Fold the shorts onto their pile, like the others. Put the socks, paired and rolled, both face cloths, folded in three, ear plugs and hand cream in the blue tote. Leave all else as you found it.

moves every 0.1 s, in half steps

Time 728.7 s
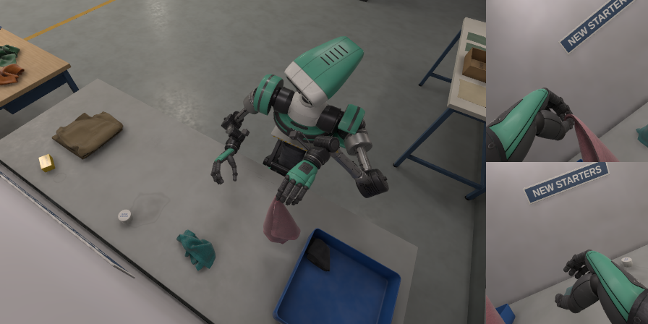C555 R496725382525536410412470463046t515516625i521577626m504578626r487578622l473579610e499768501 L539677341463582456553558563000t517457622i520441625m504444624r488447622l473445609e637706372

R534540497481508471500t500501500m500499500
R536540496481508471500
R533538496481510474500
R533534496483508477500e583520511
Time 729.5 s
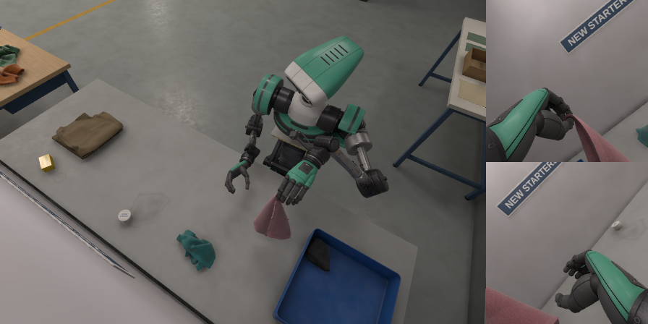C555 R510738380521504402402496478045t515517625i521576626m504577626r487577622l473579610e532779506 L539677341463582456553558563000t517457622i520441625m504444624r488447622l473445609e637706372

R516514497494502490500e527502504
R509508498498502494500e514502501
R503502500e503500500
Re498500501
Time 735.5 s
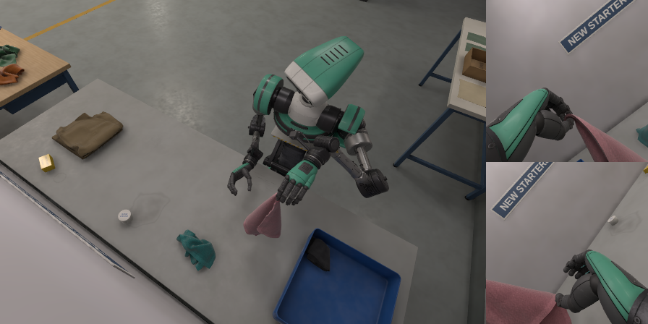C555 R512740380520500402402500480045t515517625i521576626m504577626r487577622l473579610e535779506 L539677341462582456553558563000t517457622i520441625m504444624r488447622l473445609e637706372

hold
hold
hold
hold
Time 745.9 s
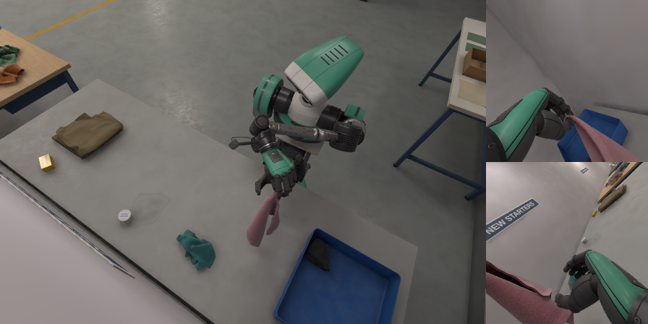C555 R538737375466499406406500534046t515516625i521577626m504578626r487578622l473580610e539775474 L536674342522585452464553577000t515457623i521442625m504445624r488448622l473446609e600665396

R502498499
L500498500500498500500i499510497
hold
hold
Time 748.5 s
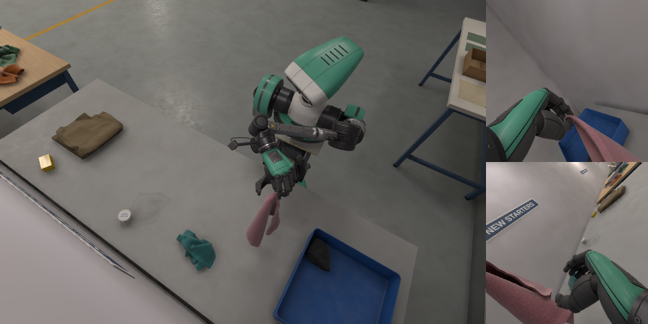C555 R538736375465499406406500535046t515516625i521577626m504578626r487578622l473580610e539775473 L537673342523585452463553576000t515458623i521442626m504445624r488448622l473446609e599665396

hold
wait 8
R502488493504500499500t500501500i500499500m500499500r500499500l500499500e492492481
R501478483507502496500t500502500i500498500m500497500r500498500e486482459
R502470475510504497500t500505499i500496499m500498499l500498500e489474447
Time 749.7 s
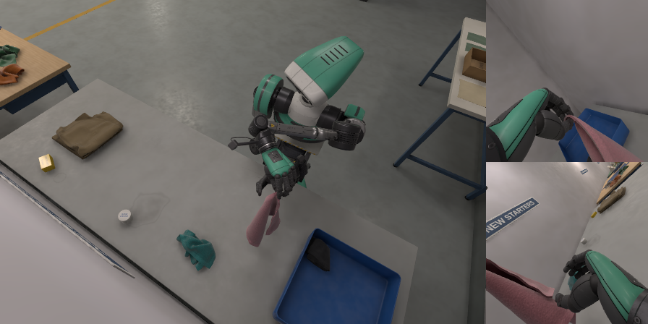C555 R538734372464503407407501536043t515517625i521576626m504576625r487576622l473579610e537773469 L537673342523585452463553576000t515458623i521442626m504445624r488448622l473446609e599665396

R502466472512504495500t500502500i500497500m500498500r500498500l500499500e492470441
R501464467512504495500t500503500i500498500m500499500l500497500e494464440
R500464466512504495500t500507500i500496500m500498500r500497500l500496500e495460441
R499466464512504495500t500501500i500499500m500499500l500497500e495458444
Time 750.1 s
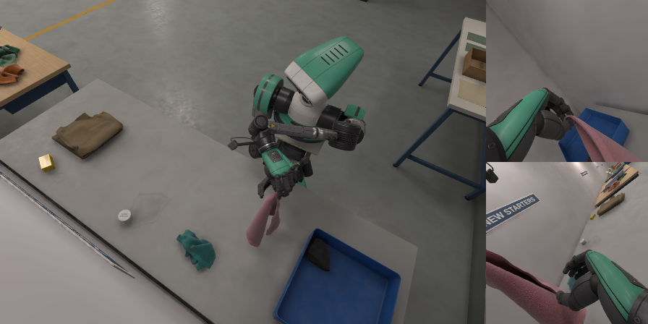C555 R538727365461512409408500539034t515523624i521571625m504574625r487574622l473576610e536765456 L537673342523585452463553576000t515458623i521442626m504445624r488448622l473446609e599665396

R497470466510504497500t500505499i500496499m500498499r500497500l500497500e492460450
R495476470506502498500t500499500i500499500m500498500l500499500e485462458
R491484474503500497500t500502500i500499500m500499500l500498500e479466468
R488492473502500499500t500505499i500497500m500499500e475470474
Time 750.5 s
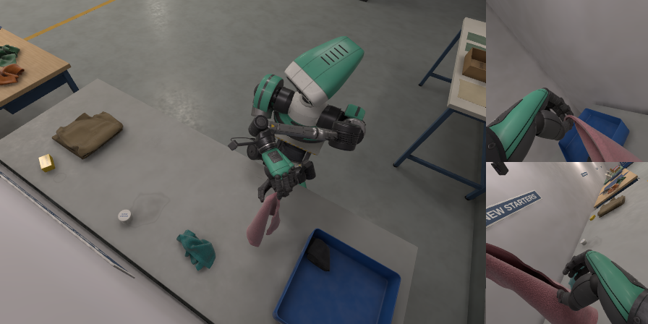C555 R536723358460517410409501541032t515524624i521570625m504572625r487572622l473574610e533757447 L537673342523585452463553576000t515458623i521442626m504445624r488448622l473446609e599665396

R487496475t500499500i500499500m500500501e474474478
R487498475i500501500m500498500e476476481
R487498475t500497501m500498500r500499500e477474482
R486498478e480476486
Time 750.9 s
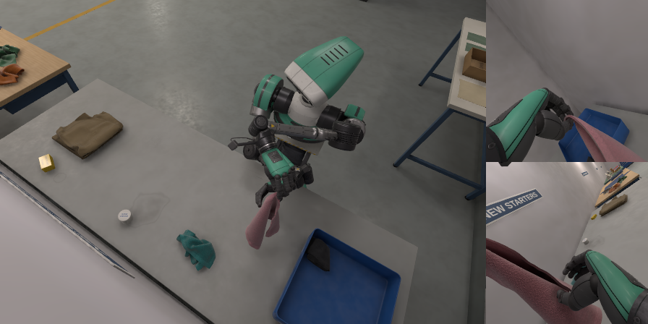C555 R533723352459517410409500541032t515523624i521570625m504571625r487571622l473573610e528751442 L537673342523585452463553576000t515458623i521442626m504445624r488448622l473446609e599665396

R486498480r500499500l500499500e485482489
R491498484e489484491
R493500488e491486492
hold
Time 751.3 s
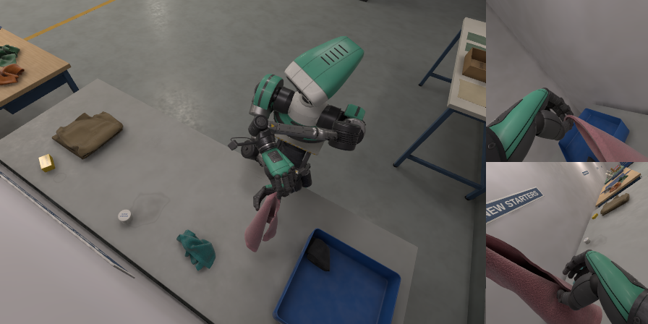C555 R531723349459517410409500541032t515523624i521570625m504570625r487570622l473572610e525748440 L537673342523585452463553576000t515458623i521442626m504445624r488448622l473446609e599665396

R499500498
hold
hold
hold
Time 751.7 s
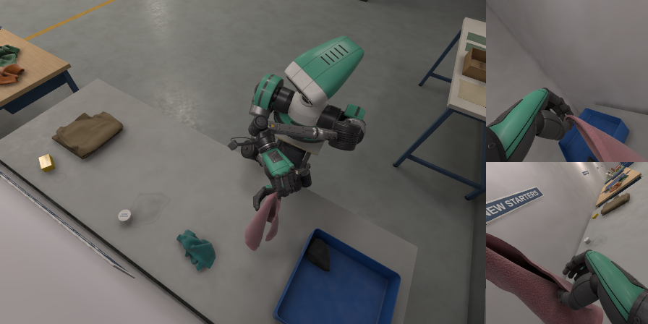C555 R531723349460517410409500541032t515523624i521570625m504570625r487570622l473572610e525748440 L537673342523585452463553576000t515458623i521442626m504445624r488448622l473446609e599665396

hold
hold
hold
hold
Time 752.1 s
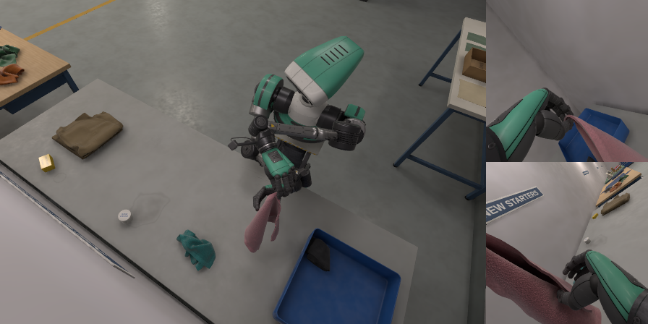C555 R531723349460517410409500541032t515523624i521570625m504570625r487570622l473572610e525748440 L537673342523585452463553576000t515458623i521442626m504445624r488448622l473446609e599665396

hold
hold
hold
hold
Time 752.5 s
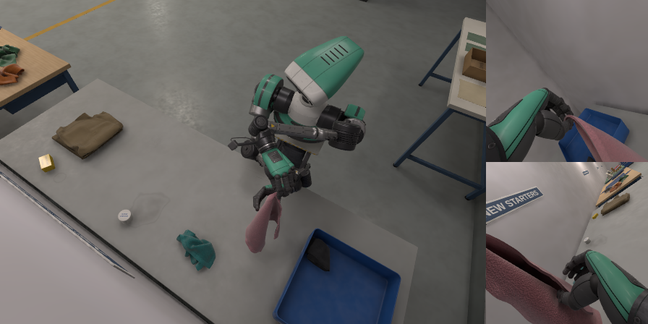C555 R531723349460517410409500541032t515523624i521570625m504570625r487570622l473572610e525748440 L537673342523585452463553576000t515458623i521442626m504445624r488448622l473446609e599665396

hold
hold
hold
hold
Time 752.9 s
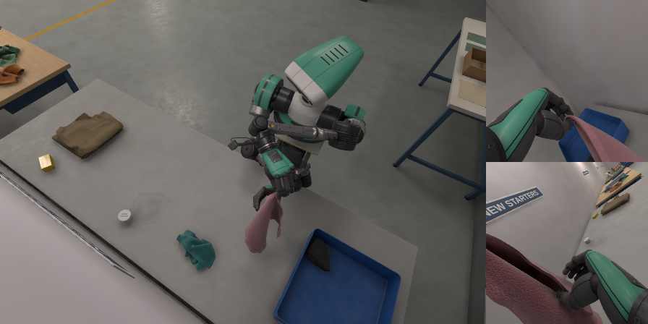C555 R531723349460517410409500541032t515523624i521570625m504570625r487570622l473572610e525748440 L537673342523585452463553576000t515458623i521442626m504445624r488448622l473446609e599665396

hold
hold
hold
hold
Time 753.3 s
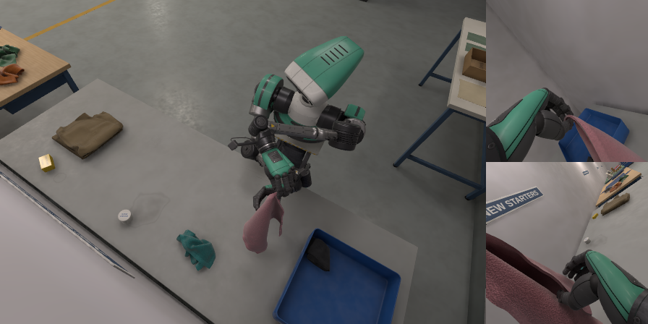C555 R531723349460517410409500541032t515523624i521570625m504570625r487570622l473572610e525748440 L537673342523585452463553576000t515458623i521442626m504445624r488448622l473446609e599665396

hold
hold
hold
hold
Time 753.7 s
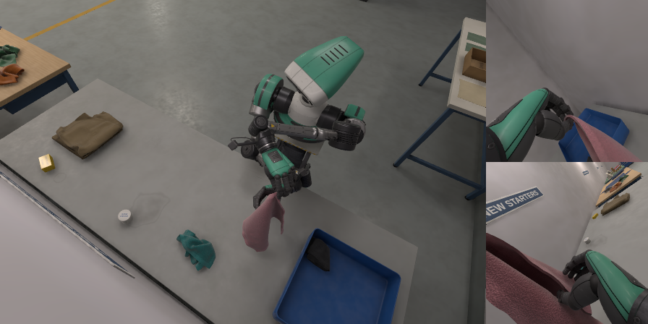C555 R531723349460517410409500541032t515523624i521570625m504570625r487570622l473572610e525748440 L537673342523585452463553576000t515458623i521442626m504445624r488448622l473446609e599665396

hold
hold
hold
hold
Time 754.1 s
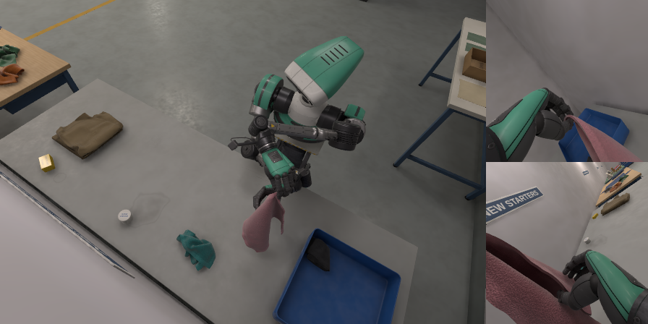C555 R531723349460517410409500541032t515523624i521570625m504570625r487570622l473572610e525748440 L537673342523585452463553576000t515458623i521442626m504445624r488448622l473446609e599665396

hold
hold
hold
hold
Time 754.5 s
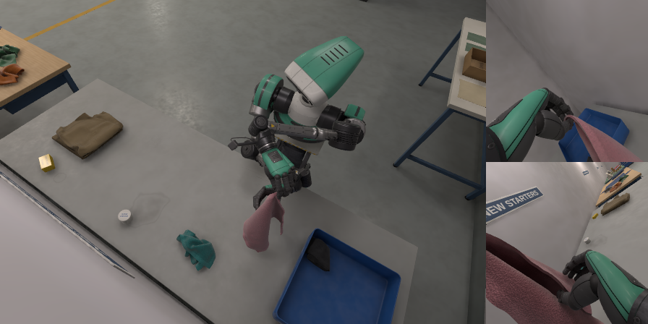C555 R531723349460517410409500541032t515523624i521570625m504570625r487570622l473572610e525748440 L537673342523585452463553576000t515458623i521442626m504445624r488448622l473446609e599665396

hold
R501506502t500502500i500499500m500499500r500498500l500499500e496498498
R503514503t500504499r500495500l500495500e492498499
R504520505t501509498i500496499m500498499e490500501
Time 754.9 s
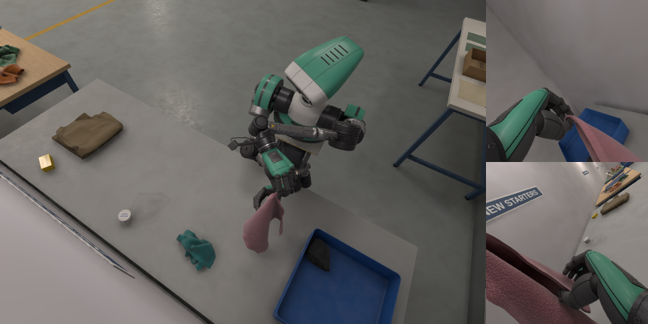C555 R532725349460517410409500541028t515526624i521569625m504569625r487567622l473569610e524748440 L537673342523585452463553576000t515458623i521442626m504445624r488448622l473446609e599665396

R504524505t500504500i500496500m500496500e491500502
R504524505t500501500i500499500m500499500r500498500l500498500e491500502
R502522506t500504499i500498500m500499500r500498500l500498500e491500502
R501520504t499501500i500497500m500497500e491498502
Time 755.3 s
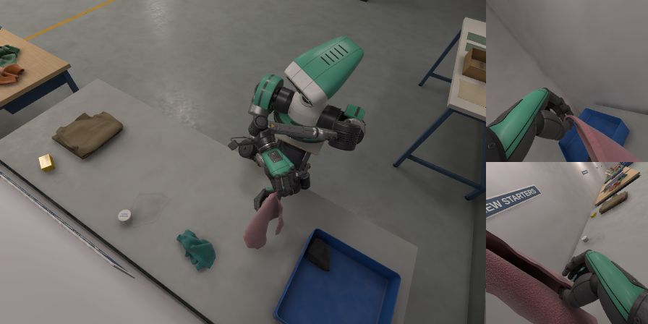C555 R532730350460517410409500541020t516531623i521566625m504567625r487564622l473566610e522748441 L537673342523585452463553576000t515458623i521442626m504445624r488448622l473446609e599665396

R503514503i500499500m500499500r500498500l500498500e492496499
R503506503t500505499i500497499m500498499r500498500l500498500e492492496
R501504502t500501501i500497501m500497501r500496500l500496500e492492496
R498500501t500501501i500497501m500496501e492490496
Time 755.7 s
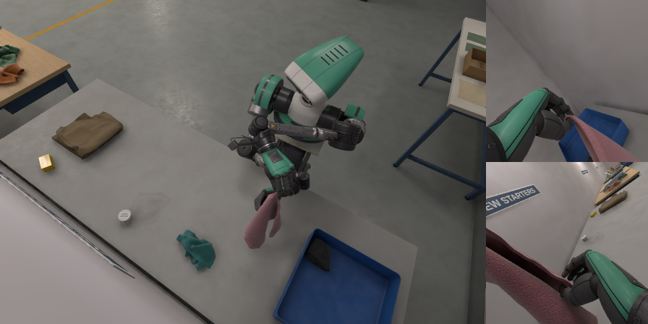C555 R533732351460517410409501541015t515533624i521563625m504564625r487561622l473563610e520746441 L537673342523585452463553576000t515458623i521442626m504445624r488448622l473446609e599665396

R500502503t500500501i500497500e492492496
Rm500499500r500497500l500497500
Rt501507498i500495499m500498499r500496500l500496500
Rt500501499i500501500m500499499r500499500l500499500
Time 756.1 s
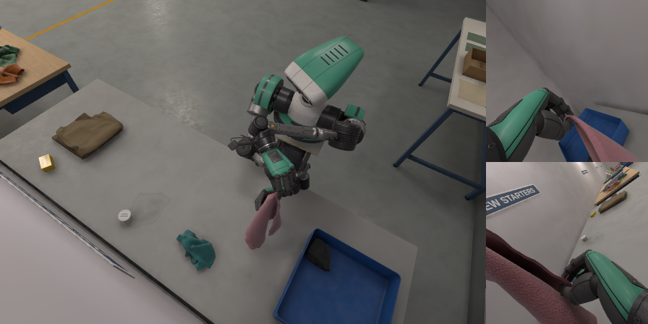C555 R533732351460517410409501541008t516537623i521558625m504561625r487557622l473559610e519745440 L537673342523585452463553576000t515458623i521442626m504445624r488448622l473446609e599665396

Rt500505499i500498500m500498500r500498500l500498500
R501500502t500509497i500496498m500497499e495492497
Rt501514495i500493497m500496498e493490495
R498500501t501511496i500494498m500496498r500499500l500499500
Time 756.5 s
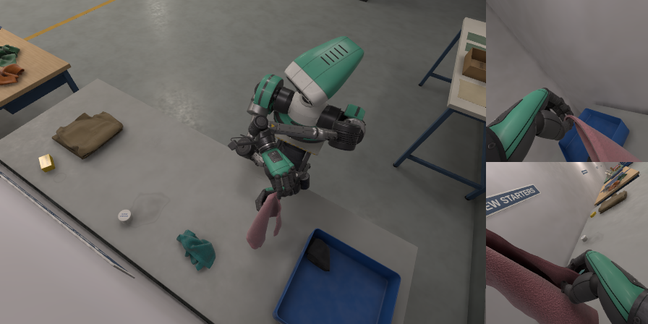C555 R533732351460517410409501541001t516542622i521558624m504557624r487556622l473558610e518744440 L537673342523585452463553576000t515458623i521442626m504445624r488448622l473446609e599665396

hold
hold
Ri499493498r500499500l500499500
Rt501509497
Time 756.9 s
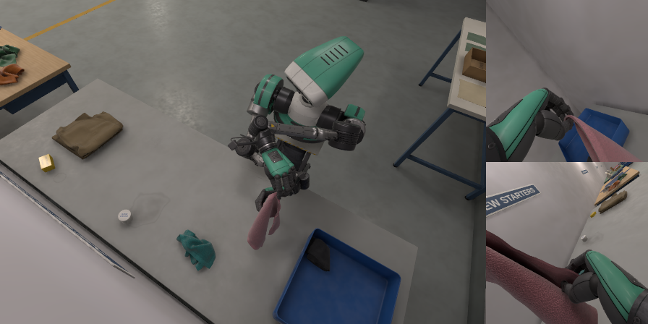C555 R532732351460517410409501541000t515542622i521557625m504556623r487555622l473557610e518744440 L537673342523585452463553576000t515458623i521442626m504445624r488448622l473446609e599665396

R501500502501502502500m500498500e496490495
hold
R500498500500500500500t502510497i499492498r500499500l500499500
R500500500t502510496
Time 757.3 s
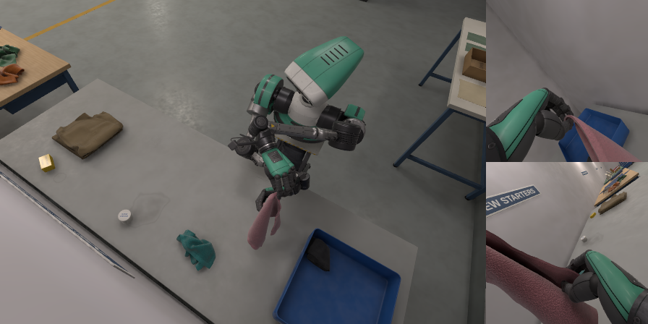C555 R533732351459517410409500541000t515542622i521558625m504556624r487554622l473556610e517743439 L537673342523585452463553576000t515458623i521442626m504445624r488448622l473446609e599665396

Rm500497499r500498500l500499500
Rt502511496i500491497l500498500
hold
hold
Ri499491497
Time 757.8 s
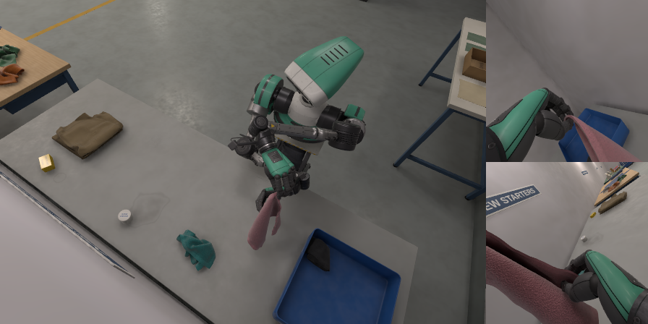C555 R533732351459517410409500541000t515542623i521557625m504556624r487552622l473554610e517743439 L537673342523585452463553576000t515458623i521442626m504445624r488448622l473446609e599665396

hold
Rm500497499r500499500
Rt502512495
hold
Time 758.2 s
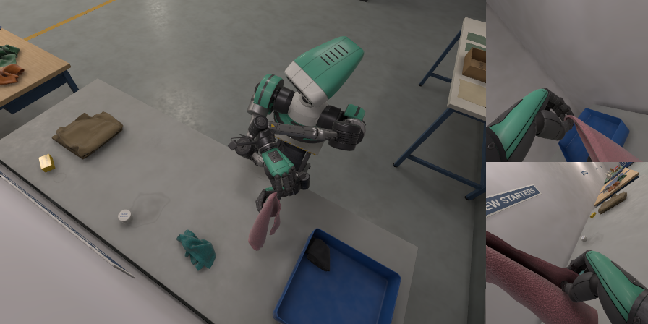C555 R533732351459517410409500541000t515542623i521557625m504555624r487552622l473554610e517743439 L537673342523585452463553576000t515458623i521442626m504445624r488448622l473446609e599665396

hold
hold
hold
hold
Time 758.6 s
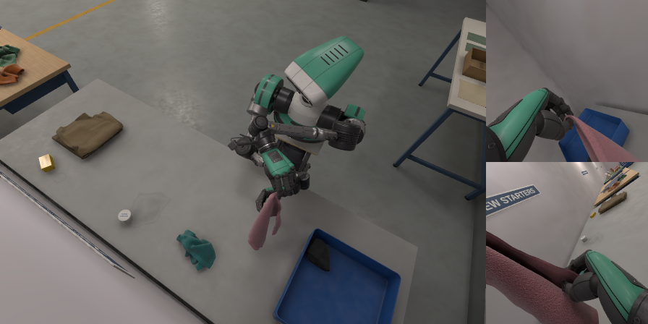C555 R533732351459517410409500541000t515542623i521557625m504555624r487551622l473554610e517743439 L537673342523585452463553576000t515458623i521442626m504445624r488448622l473446609e599665396

R494498502504496502500 L502500499503504500500
R488498507510494505500e483510514 L502504499503508500500
R482496510512490505500e483518520 L503506497503510500500
R479496510514488507500e480522522 L505508496503512500500
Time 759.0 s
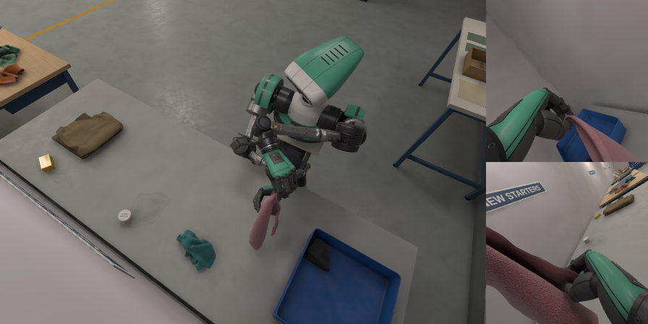C555 R530732352464522409407495536000t515542623i521557625m504555624r487551622l473554610e514745442 L537674341520586453467552579000t515458623i521442626m504445624r488448622l473446609e602664395

R476494509515488508500e477520525 L503508495506514500500
R475492511516486510500e470510523 L505508493506514500500
R475490511519486510500 L505510493506516500500
R472490510520484512500 L506512495506518500500
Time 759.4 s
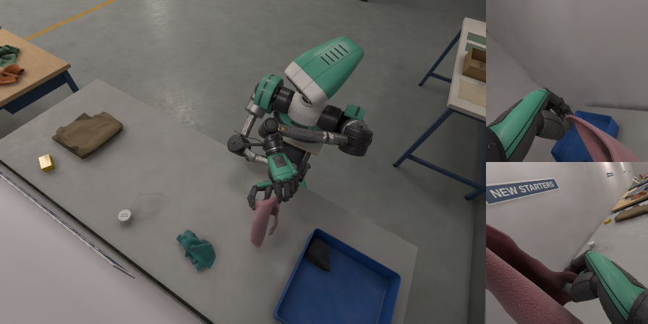C555 R525731355471532410405484525000t515542623i521557625m504555624r487551622l473554610e508747447 L537677340515588454477548585000t515458623i521442626m504445624r488448622l473446609e608665391

R471490512520482512500 L506512495506518500500
R469490513522484510500 L505512493506518500500
R469490510522484510500 L505514493506518500500
R469488510523482512500 L505514493506518500500
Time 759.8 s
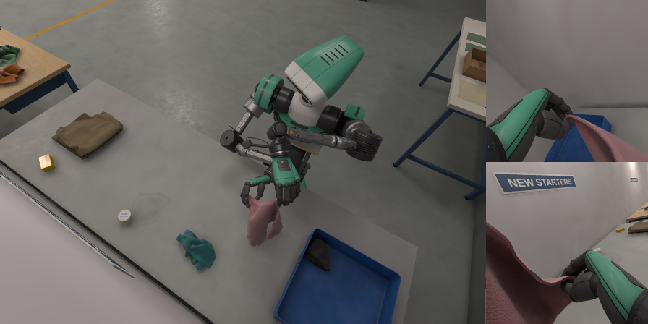C555 R518729357479545413404473509000t515542623i521557625m504555624r487551622l473554610e498745452 L538680339509589456489545589000t515458623i521442626m504445624r488448622l473446609e615666387

R469488510523482512500 L505514493506518500500
R471488512523482512500e455478525 L505512493507518499500
R472488510523482512500 L505514493507518499500
R472488508523482512500 L502514493504518499500
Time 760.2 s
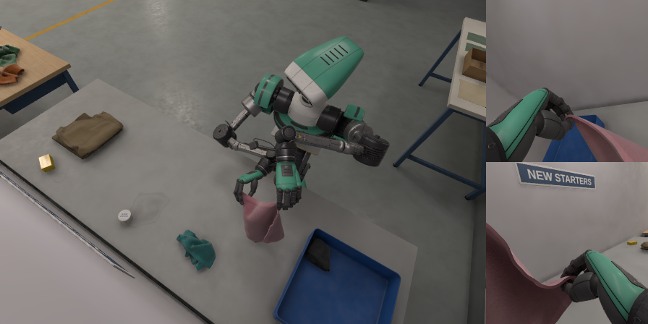C555 R512728359486558420407464490000t515542623i521557625m504555624r487551622l473554610e489741457 L539683337503591460501540591000t516458623i521442626m504445624r488448622l473446609e621668384

R472486508522482510500 L502514493503518500500
R475486508521484509500 L503514495506516500500
R477486507521484509500 L502514496506514500500
R475484505520484512500 L502514496506514500500
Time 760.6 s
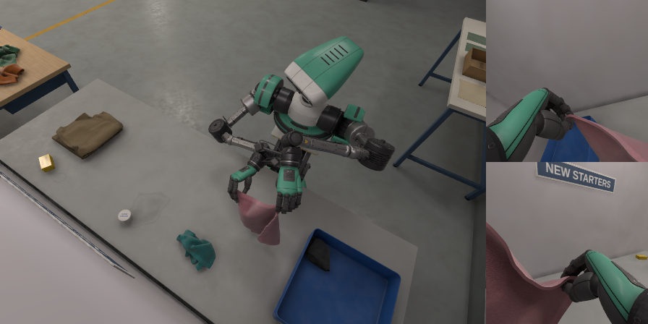C555 R507725361491569429412460473000t515542623i521557625m504555624r487551622l473554610e484737461 L539687336499593462512537592000t516458623i521442626m504445624r488448622l473446609e626671381

R474482503522482513500 L502516496506516500500
R476480502523482512500e476466512 L500516494504516499500e523508493
R476478502525482511500 L500518494503516500500e522506495
R473476502525480511500 L500518494504516502500
